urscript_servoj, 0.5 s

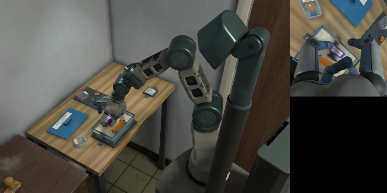R joints 48 -80 20 117 7 21 105, 565 72 846, 37 9 -93, 23 -97 -1, 63, tips 0 -39 157, 49 0 157, 0 43 159, 24 0 99. Torso joints 530. Base. Camera -260 649 1827, 54 -54 -65, -70 -71 0
servoj([0.8391, -1.3880, 0.3532, 2.0470, 0.1226, 0.3686, 1.8267])
rq_move(155)
set_thumb([0.000, -0.039, 0.157])
set_index([0.049, 0.000, 0.157])
set_middle([0.000, 0.043, 0.159])
set_ring([0.024, 0.000, 0.099])
set_torso([0.530])
set_base([0.000, 0.000, 0.0000])

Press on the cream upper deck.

servoj([0.8347, -1.3884, 0.3785, 2.0544, 0.1276, 0.3363, 1.8351])
rq_move(179)
set_thumb([0.000, -0.032, 0.155])
set_middle([0.000, 0.033, 0.156])
set_ring([0.023, 0.000, 0.099])
set_base([0.000, 0.000, -0.0004])
